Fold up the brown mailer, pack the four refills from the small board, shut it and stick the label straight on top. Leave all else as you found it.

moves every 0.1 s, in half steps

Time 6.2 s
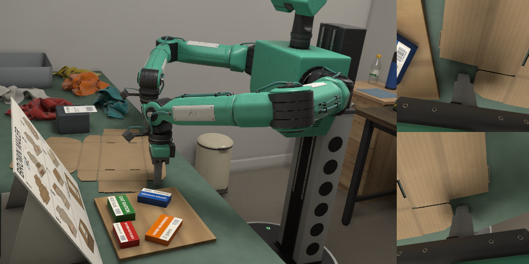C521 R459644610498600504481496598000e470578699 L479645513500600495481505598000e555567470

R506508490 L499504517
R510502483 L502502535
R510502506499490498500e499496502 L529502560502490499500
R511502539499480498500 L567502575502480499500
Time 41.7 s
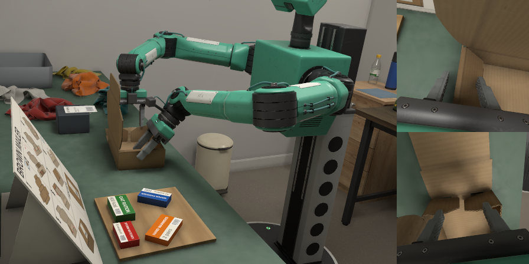C521 R446629588504599486594501534071e468571686 L460634536439577480467499594050e546569475

L504540493e495512504
L503530495499500498490
L501520496
L501510498
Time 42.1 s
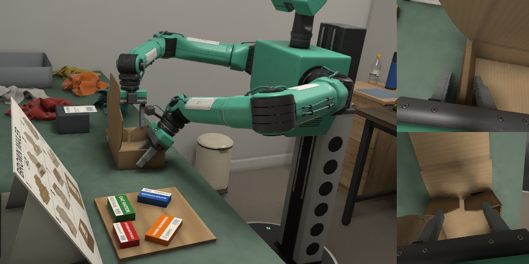C521 R446629588504599486594501534071e468571686 L460640535440577480467499594041e546572475

hold
L503504495499500498460
hold
L502502491
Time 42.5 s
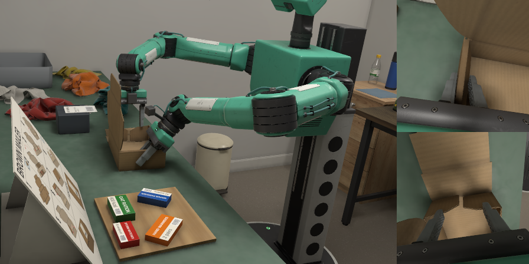C521 R446629588504599486594501534071e467571686 L461639535440578481468497595018e547572475

hold
hold
hold
hold
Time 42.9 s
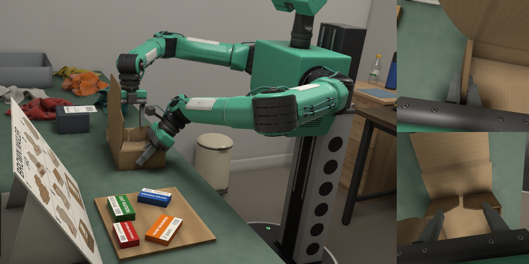C521 R446629588504599486594501534071e467571686 L461639534440578479467500594008e547571475

L497510505499500498497
L496514507
L495520505
L493528506500502500506
